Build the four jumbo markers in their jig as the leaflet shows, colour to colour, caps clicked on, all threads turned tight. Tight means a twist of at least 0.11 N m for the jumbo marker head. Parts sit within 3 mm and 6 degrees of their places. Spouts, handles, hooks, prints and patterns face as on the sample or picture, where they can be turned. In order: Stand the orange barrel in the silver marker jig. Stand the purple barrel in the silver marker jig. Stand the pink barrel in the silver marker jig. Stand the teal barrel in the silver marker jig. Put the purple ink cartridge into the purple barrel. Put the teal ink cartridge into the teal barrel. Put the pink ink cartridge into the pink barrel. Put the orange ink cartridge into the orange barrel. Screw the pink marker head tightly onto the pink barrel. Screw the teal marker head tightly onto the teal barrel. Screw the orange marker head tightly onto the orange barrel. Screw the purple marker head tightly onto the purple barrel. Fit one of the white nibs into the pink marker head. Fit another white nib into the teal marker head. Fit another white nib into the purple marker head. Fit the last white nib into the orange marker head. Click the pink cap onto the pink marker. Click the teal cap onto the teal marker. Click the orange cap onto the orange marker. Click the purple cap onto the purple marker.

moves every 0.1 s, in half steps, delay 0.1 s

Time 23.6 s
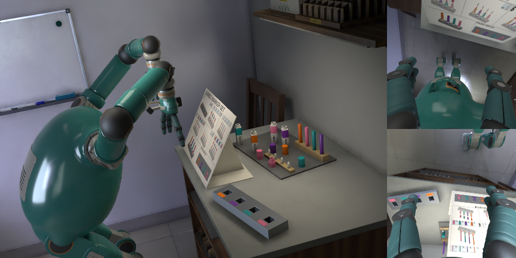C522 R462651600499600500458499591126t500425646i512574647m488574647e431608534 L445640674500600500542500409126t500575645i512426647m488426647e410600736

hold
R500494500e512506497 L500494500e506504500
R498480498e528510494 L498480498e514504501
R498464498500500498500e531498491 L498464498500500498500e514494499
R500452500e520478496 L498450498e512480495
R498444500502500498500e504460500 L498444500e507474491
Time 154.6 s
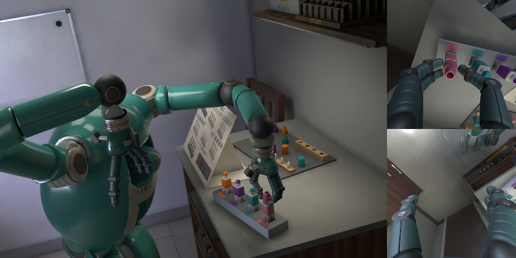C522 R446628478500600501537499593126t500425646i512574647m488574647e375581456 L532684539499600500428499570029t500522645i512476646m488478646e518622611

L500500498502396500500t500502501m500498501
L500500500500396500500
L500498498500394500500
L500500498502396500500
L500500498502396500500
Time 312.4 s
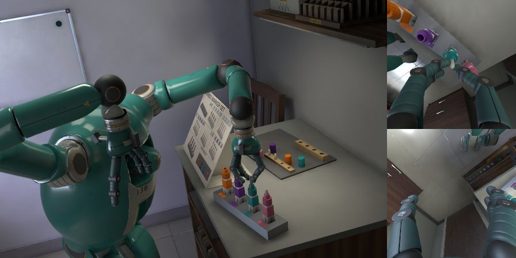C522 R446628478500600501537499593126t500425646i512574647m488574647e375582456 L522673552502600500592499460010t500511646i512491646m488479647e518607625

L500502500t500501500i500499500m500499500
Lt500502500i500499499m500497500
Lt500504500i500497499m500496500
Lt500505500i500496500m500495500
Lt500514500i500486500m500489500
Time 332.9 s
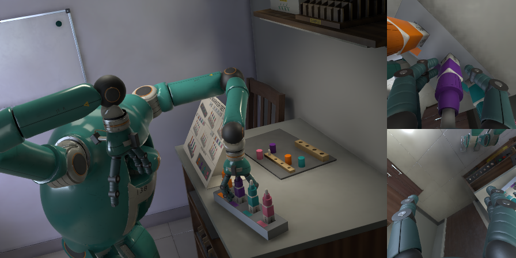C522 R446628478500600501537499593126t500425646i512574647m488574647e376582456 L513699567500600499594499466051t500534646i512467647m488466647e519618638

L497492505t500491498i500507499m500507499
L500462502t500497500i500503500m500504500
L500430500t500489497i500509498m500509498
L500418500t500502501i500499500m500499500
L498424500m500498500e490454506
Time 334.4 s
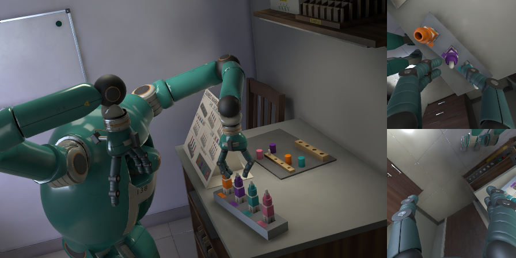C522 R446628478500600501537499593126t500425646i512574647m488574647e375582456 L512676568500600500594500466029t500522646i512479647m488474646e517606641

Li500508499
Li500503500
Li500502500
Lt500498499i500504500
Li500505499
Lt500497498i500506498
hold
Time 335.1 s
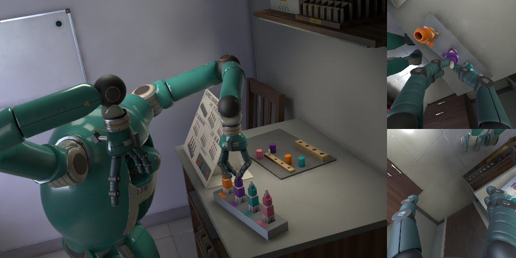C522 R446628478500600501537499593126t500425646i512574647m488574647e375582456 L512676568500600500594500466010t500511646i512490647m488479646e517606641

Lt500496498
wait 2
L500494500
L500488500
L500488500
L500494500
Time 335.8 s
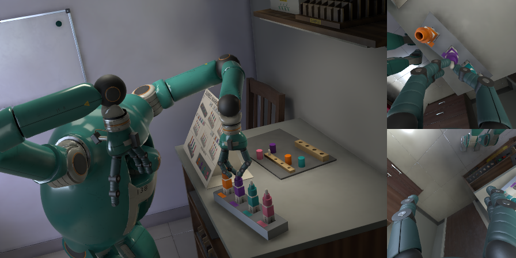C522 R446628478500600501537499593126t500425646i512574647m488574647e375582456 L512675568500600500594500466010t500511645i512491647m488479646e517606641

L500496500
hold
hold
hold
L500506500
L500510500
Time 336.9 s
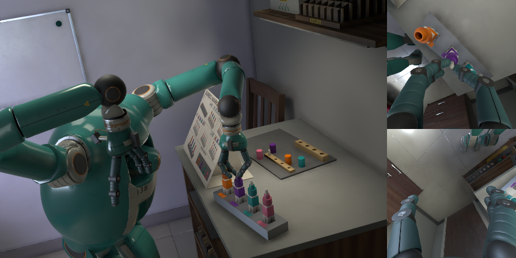C522 R446628478500600501537499593126t500425646i512574647m488574647e375582456 L512676568500600500594500466010t500511645i512491647m488479646e517606641

hold
Lt500499500i500500499
Lt500501500i500501500
Lt500502500i500499500m500498500
Lt500503500i500498500m500497500
Lt500504500i500496500m500495500
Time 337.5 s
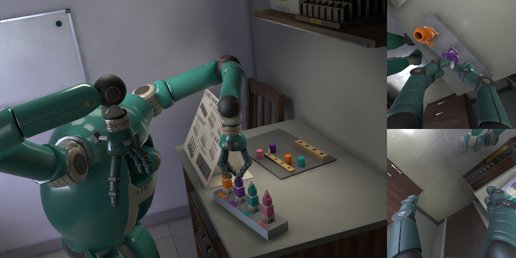C522 R446628478500600501537499593126t500425646i512574647m488574647e375582456 L512676568500600500594500466012t500513645i512490647m488478646e517606641

Lt500509500i500489500m500493500
Lt500508500m500496500
Lt500506500m500499500
Lm500504500
Lm500506500
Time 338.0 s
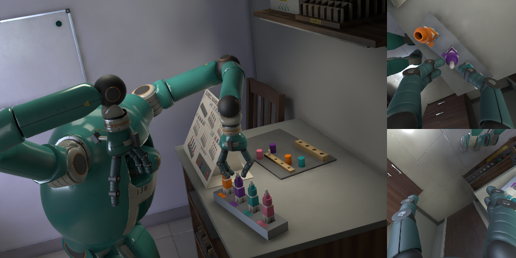C522 R446628478500600501537499593126t500425646i512574647m488574647e375582456 L512676568500600500594500466030t500522645i512479647m488472646e517606641

L500498500
hold
L500488500500498500500
L502474500
L521468509500490500500
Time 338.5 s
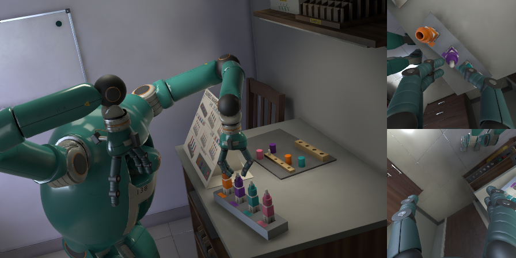C522 R446628478500600501537499593126t500425646i512574647m488574647e375582456 L512674568500600500594500467028t500523646i512478647m488478646e517606641

L550474523500478500500
L576488537500468500500
L590504545500464500500
L591514551500462500500
L585518560500462498500e492506535
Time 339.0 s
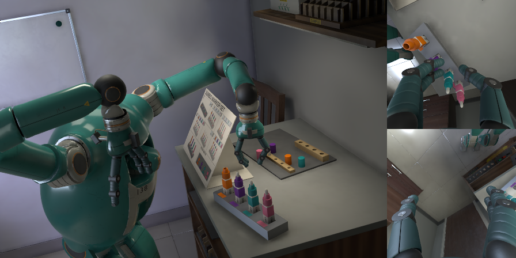C522 R446628478500600501537499593126t500425646i512574647m488574647e375582456 L529671576500600500600500491028t500523646i512478647m488478646e515605647

L572520571500462498500
L559522583500462500500
L548522590500462500500
L534522596500462498500
L525522602502462498500
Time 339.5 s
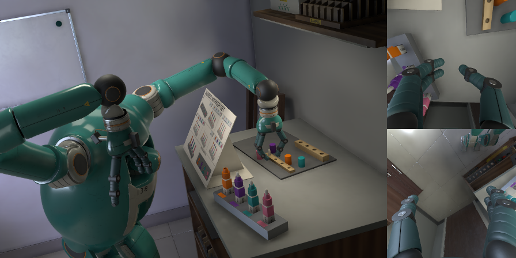C522 R446628478500600501537499593126t500425646i512574647m488574647e376582456 L546677598500600500597500526028t500523646i512478647m488478646e512608660

L516522602502464500500
L510522603500464500500
L508522604500462500500e456492560
L506522604500462500500
L506522602500462500500
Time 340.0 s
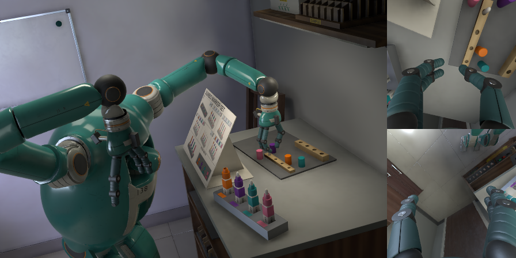C522 R446628478500600501537499593126t500425646i512574647m488574647e376582456 L549682626500600500582500558028t500523646i512478647m488478646e502608677

L506526602502462500500
L508528602500462500500
L507530590500466500500
L504530575500472500500
L501528549502480500500
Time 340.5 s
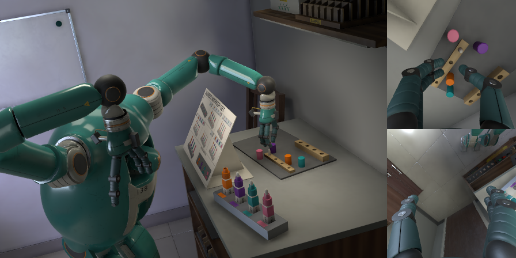C522 R446628478500600501537499593126t500425646i512574647m488574647e375582456 L550690652499600500558500582028t500523646i512478647m488478646e492609688

L502526527502486500500
L502520509
L500512500
L500506500
L500504500
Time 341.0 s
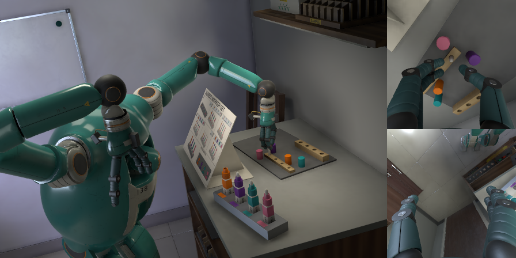C522 R446628478500600501537499593126t500425646i512574647m488574647e375582456 L551695657499600501551500586028t500523646i512478647m488478646e491610689

hold
hold
hold
L500512498t500495500i500505499m500504500
L498524498
L498528500i500504500m500504500
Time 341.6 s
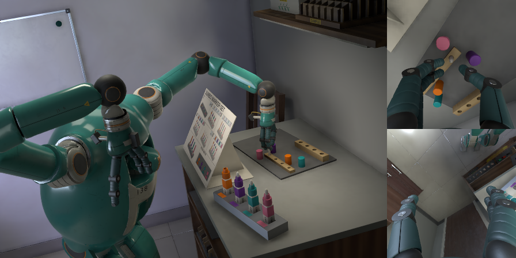C522 R446628478500600501537499593126t500425646i512574647m488574647e375582456 L551696657499600501551500586026t500522646i512479647m488479646e491610689

L500526502t500492497i500507498m500506498
L500518500t500499500i500501500m500502500
L500512500t500501500
Lt500503501m500499501
hold
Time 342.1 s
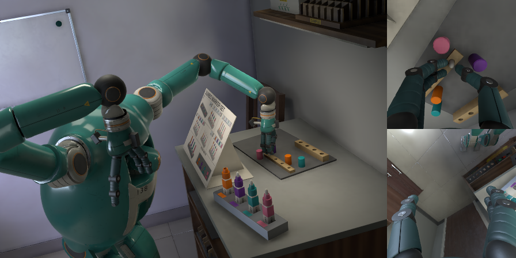C522 R446628478500600501537499593126t500425646i512574647m488574647e375582456 L551702657499600501551500586015t500516645i512485646m488484646e492612688

hold
Lt500493500i500506500m500496500
hold
Li500506500
hold
hold
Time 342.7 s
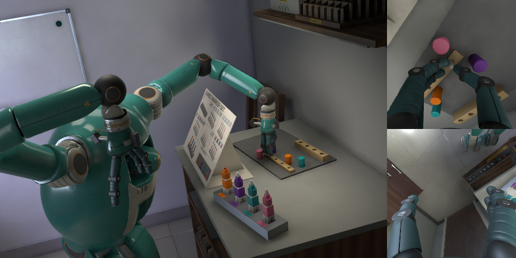C522 R446628478500600501537499593126t500425646i512574647m488574647e375582456 L551702657499600501551500586010t500511645i512489647m488480646e492612688

Lt500499501i500504500
Lt500498501i500505500
Li500505499
Lt500497499i500505498
Lt500496498i500505497
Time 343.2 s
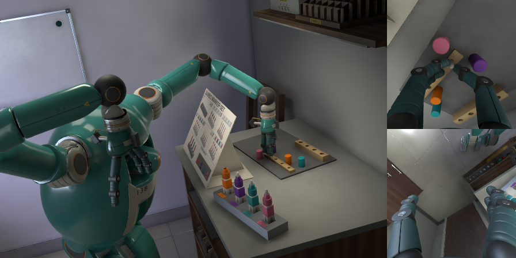C522 R446628478500600501537499593126t500425646i512574647m488574647e375582456 L551702657499600501551500586010t500511647i512490648m488479646e492612688

hold
hold
L498484498
L500466492500504500500
L499450469500514500500
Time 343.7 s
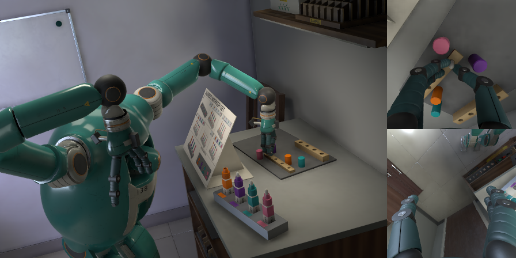C522 R446628478500600501537499593126t500425646i512574647m488574647e375582456 L550701657499600501551500586009t500511646i512490647m488479646e492612688

L497446442500524500500
L495446419500530500500e515484479
L494448407500532500500
L493452402500534500500
L491456404500534500500
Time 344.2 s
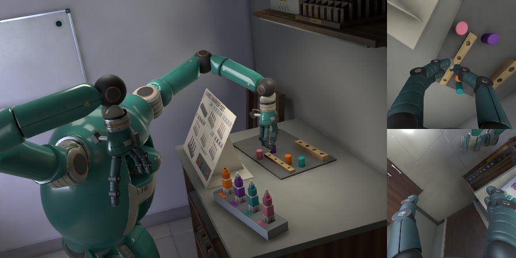C522 R446628478500600501537499593126t500425646i512574647m488574647e376582456 L550687640500600501568500573009t500511646i512490647m488479646e495608685

L486454405500534500500
L478454405500532500500
L467454409500532500500
L457452415500534500500e520478464
L446452422500534500500
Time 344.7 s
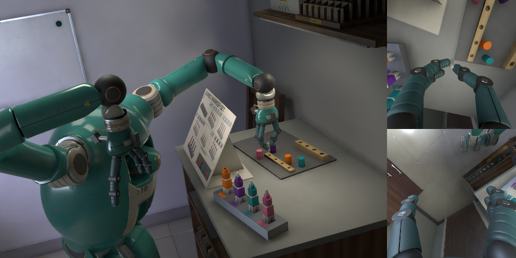C522 R446628478500600501537499593126t500425646i512574647m488574647e376582456 L545675615500600501587499549009t500511646i512490647m488479646e503606674

L436454430498532502500
L428456439500532502500
L420454445500534500500
L415458450500534500500
L410468453500532502500
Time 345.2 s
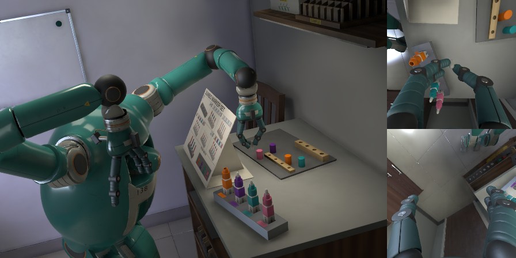C522 R446628478500600501537499593126t500425646i512574647m488574647e375582456 L527662596501600501598499519009t500511646i512490647m488479646e506601667

L408486455500532502500
L411508456500532502500e515488462
L436534467500528502500
L463548482500522502500
L485546495500516502500
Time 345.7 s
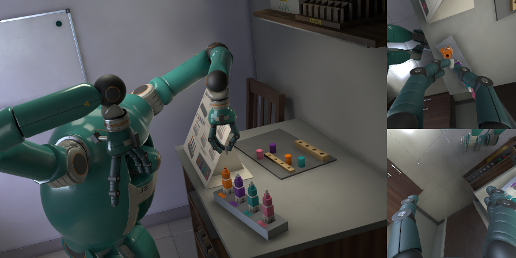C522 R446628478500600501537499593126t500425646i512574647m488574647e375582456 L505661585501600501599499490009t500511646i512490647m488479646e509598658

L496530499498510500500
L500518500
L500510500
hold
L500502500
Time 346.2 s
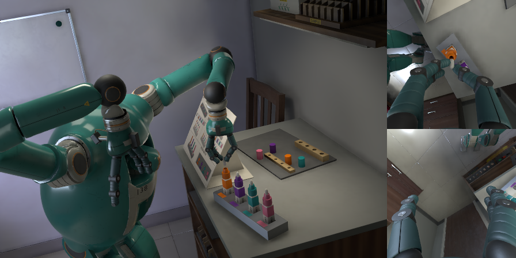C522 R446628478500600501537499593126t500425646i512574647m488574647e375582456 L503669584501600500598499482009t500511646i512490647m488479646e511601657

hold
hold
hold
L500508500504500501500
L500516500506500501500
L500518500
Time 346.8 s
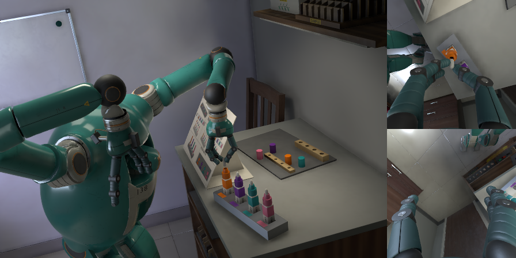C522 R446628478500600501537499593126t500425646i512574647m488574647e375582456 L503670584501600502598500482009t500511646i512490647m488479646e512602656

L500514500
L500510500
L500508500
hold
hold
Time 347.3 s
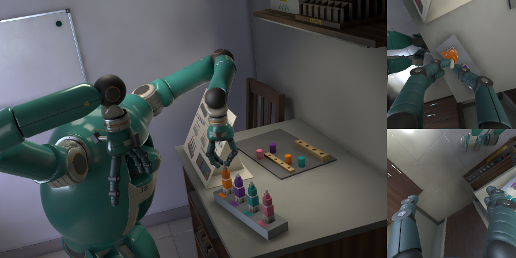C522 R446628478500600501537499593126t500425646i512574647m488574647e375582456 L503673584500600503598500482009t500510646i512490646m488479646e513603655

hold
Lt500501500i500500501
Lt500499500i500501500
Lt500501500i500499500m500498500
Lt500503500i500498499m500497500
Lt500504500i500496500m500495500
Lt500511500i500489500m500492500
Lt500518499i500482500m500485500
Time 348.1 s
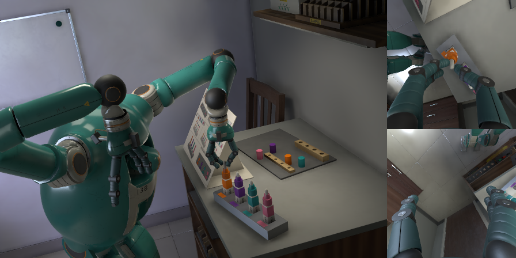C522 R446628478500600501537499593126t500425646i512574647m488574647e375582456 L503673584500600503598500482015t500514646i512488647m488477646e513603655

Lt500518499i500482500m500485500
Lm500491500
Lm500499500
Lt500502500m500504500
Lm500505500
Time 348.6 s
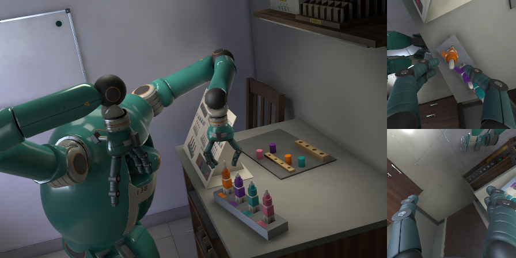C522 R446628478500600501537499593126t500425646i512574647m488574647e375582456 L503673584500600503598500482052t500534645i512468647m488462647e513603655

L500508500
L500522500
L500544500498500502500
L502566502496500501500e506528499
L502576502
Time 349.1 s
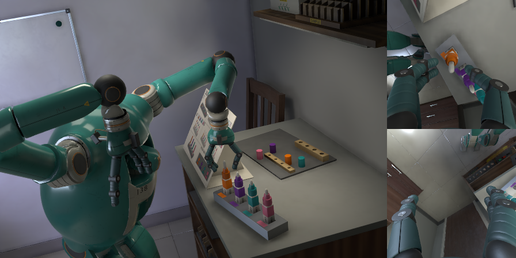C522 R446628478500600501537499593126t500425646i512574647m488574647e375582456 L503678584500600502598500482050t500534645i512467647m488466647e513606655

L500572502
L500558500
L500538500498500500500
L500526500
L500524500
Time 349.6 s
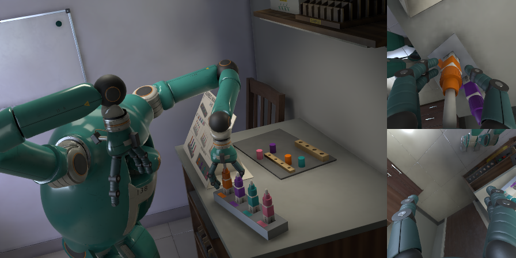C522 R446628478500600501537499593126t500425646i512574647m488574647e375582456 L503695584500600501598500482050t500534645i512467647m488466647e515614653

L500528502
L500528502
L500526502
L500524502
L499526504
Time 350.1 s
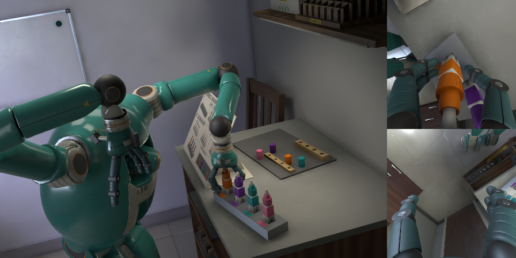C522 R446628478500600501537499593126t500425646i512574647m488574647e375582456 L503699584501600500598499482050t500534645i512467647m488466647e516617653

hold
hold
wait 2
L499512504t500497500i500503500m500503500
L499492504t500484496i500513497m500512497
L500462502t500496499i500504499m500504499e495472505
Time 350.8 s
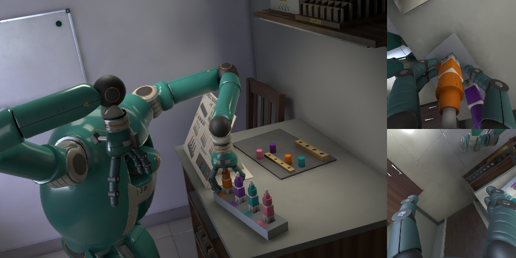C522 R446628478500600501537499593126t500425646i512574647m488574647e376582456 L503699584500600500598500482049t500534645i512468647m488467647e516617653

L500430500t500484496i500513497m500513497e490454510
L498418500t500506502i500496501m500497501e487452513
L498422500i500495501e487460511
L500442500t500509502i500493501m500493502e490470508
L500462498t500504501i500497501
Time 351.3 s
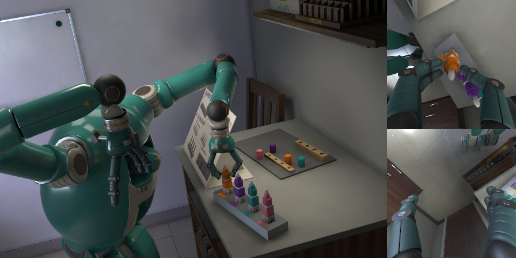C522 R446628478500600501537499593126t500425646i512574647m488574647e375582456 L503682584500600500598500482036t500527645i512474646m488474646e513608655

L500478498
L500488500
L500494500
hold
hold
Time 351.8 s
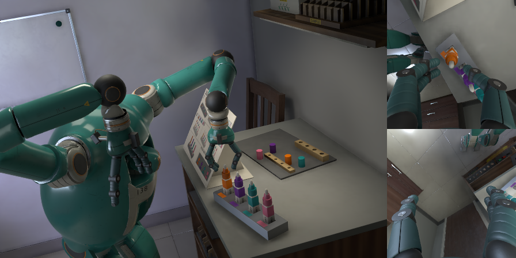C522 R446628478500600501537499593126t500425646i512574647m488574647e375582456 L503676584500600500598500482044t500531646i512470647m488471647e512604656

hold
Lt500481500i500518500m500508500
Lt500480500i500520500
hold
hold
hold
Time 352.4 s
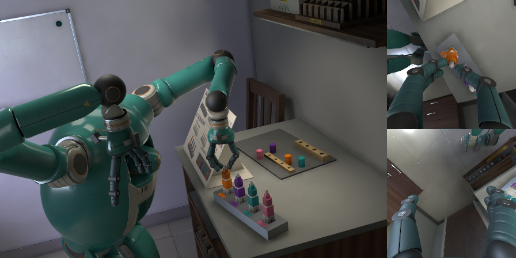C522 R446628478500600501537499593126t500425646i512574647m488574647e375582456 L503676584500600500598500482014t500513646i512487647m488477647e512604656

Li500502499
Lt500498500i500503499
Lt500497499i500504498
Lt500496499i500505498
Lt500496498
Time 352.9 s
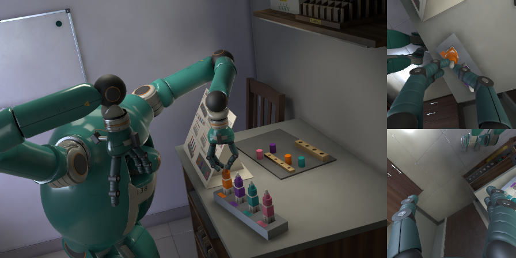C522 R446628478500600501537499593126t500425646i512574647m488574647e375582456 L503676584500600500598500482010t500511646i512490647m488478646e513604656

Li500506498
hold
hold
L500494500
L500490500
L500490500
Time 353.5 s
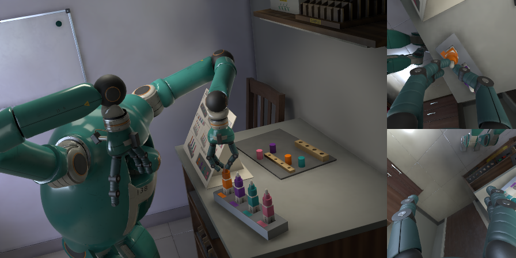C522 R446628478500600501537499593126t500425646i512574647m488574647e375582456 L503676584500600500598500482009t500511645i512490647m488478646e512604656

L500492500
hold
L500498500
hold
hold
L500506500
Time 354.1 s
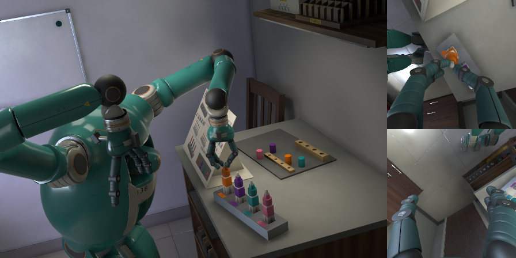C522 R446628478500600501537499593126t500425646i512574647m488574647e375582456 L503674584500600500598500482009t500511645i512490647m488478646e512604656

L500510500
L500510500
L500508500
hold
hold
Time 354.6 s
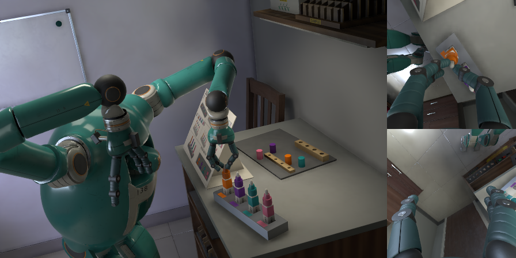C522 R446628478500600501537499593126t500425646i512574647m488574647e375582456 L503676584500600500598500482009t500511645i512490647m488478646e513605656

hold
L500500500t500501500i500501500
Lt500499500i500501500
Lt500501500i500499500m500498500
Lt500502500i500497500m500497500
Lt500504500i500496500m500495500
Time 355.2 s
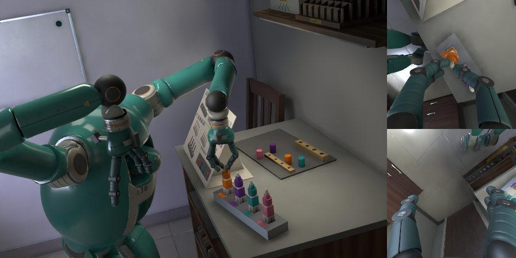C522 R446628478500600501537499593126t500425646i512574647m488574647e375582456 L503676584500600500598500482011t500512646i512489647m488478646e513605656

Lt500511500i500489500m500492500
Lt500516500i500484500m500488500
Lm500492500
Lm500498500
Lm500503500
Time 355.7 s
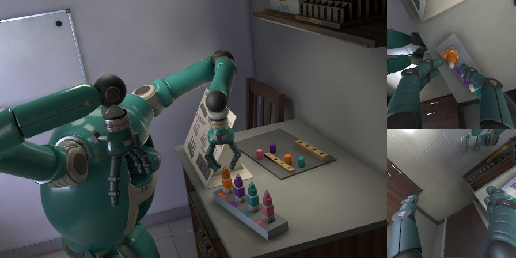C522 R446628478500600501537499593126t500425646i512574647m488574647e375582456 L503676584500600500598500482039t500527646i512475647m488467647e513605656

L500498500m500506500
hold
L500488500m500503500
L500474500500502500500
L517464506500506500500
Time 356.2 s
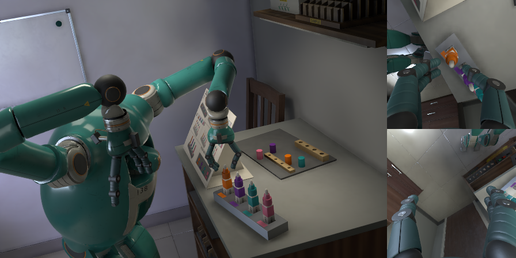C522 R446628478500600501537499593126t500425646i512574647m488574647e375582456 L503675584500600500598500482041t500529646i512472647m488472647e512604656

L546462516500510500500
L572474524500514500500
L592492531500518500500
L599508534500518500500e493512521
L601516535500518500500e497512514
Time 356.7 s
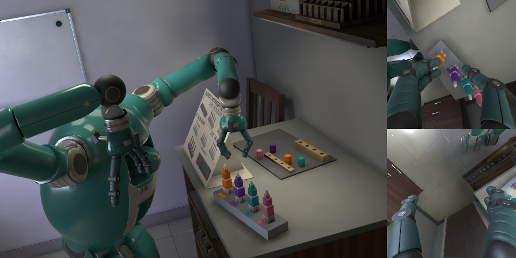C522 R446628478500600501537499593126t500425646i512574647m488574647e375582456 L517668589500600500596500472041t500529646i512472647m488472647e510603662

L598520538500520498500e497512514
L592524545500520498500
L586526556500520498500
L573532569500518500500
L556530582500518500500
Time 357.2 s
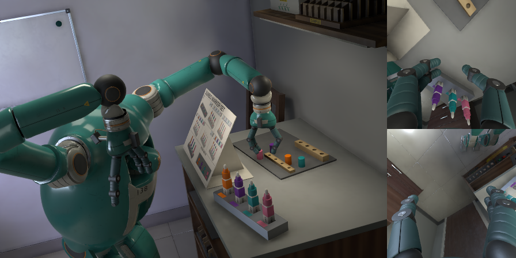C522 R446628478500600501537499593126t500425646i512574647m488574647e375582456 L542674601499600501589501455041t500529646i512472647m488472647e509607666

L533528593500520498500
L513526599500520498500
L494526601500518498500
L480526600500518500500
L472524598500518500500
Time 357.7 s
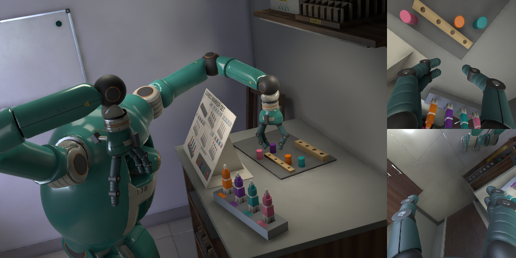C522 R446628478500600501537499593126t500425646i512574647m488574647e376582456 L549681626500600501580501441041t500529646i512472647m488472647e501610679

L470526598500518500500
L469528595500518500500
L473532586500518500500
L479532569500514500500
L486530546502510500500
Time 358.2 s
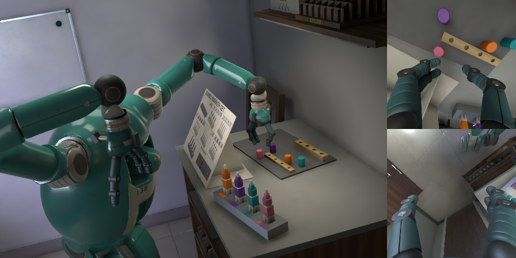C522 R446628478500600501537499593126t500425646i512574647m488574647e376582456 L542689651500600501569501428041t500529646i512472647m488472647e485608693

L493524523502506500500
L496518507
L500512502
L500508500
hold
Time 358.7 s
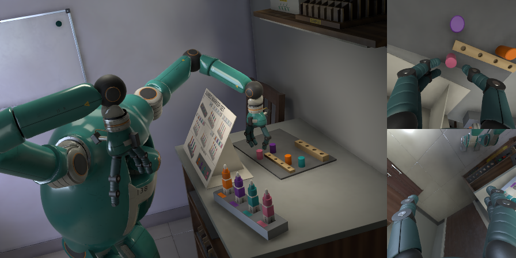C522 R446628478500600501537499593126t500425646i512574647m488574647e376582456 L539694658500600502565501424041t500529646i512472647m488472647e483608695

hold
hold
L500516500t500496499i500504499m500503499
L500530500t500485496i500512497m500511498
L500536500t500494499i500505499m500504499
